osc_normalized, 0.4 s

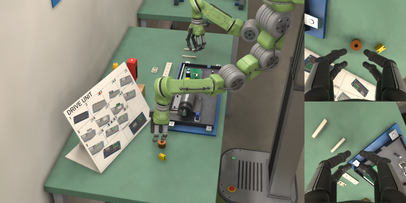R 431 -237 99, 0 6 -100, -75 66 4, 19, tips 18 -18 146, 18 18 147, -18 17 147, -18 -17 146. L 508 471 66, 13 3 -99, -33 94 -1, 40, tips 18 28 147, 18 -28 147, -18 -28 147, -18 28 146. Base. Camera 247 1752 1246, 17 -78 -61, -98 -20 -2

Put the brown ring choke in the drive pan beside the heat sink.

[0.006, -0.564, 0.063, -0.031, 0.015, -0.377, 0.69, 0.000, 0.000, 0.000, 0.000, 0.000, 0.000, 0.000, 0.000, 0.000, 0.000, 0.000, 0.000, 0.001, 0.013, -0.015, 0.000, 0.000, 0.000, 0.37, 0.000, 0.000, 0.000, 0.000, 0.000, 0.000, 0.000, 0.000, 0.000, 0.000, 0.000, 0.000, 0.000, 0.000, 0.000]
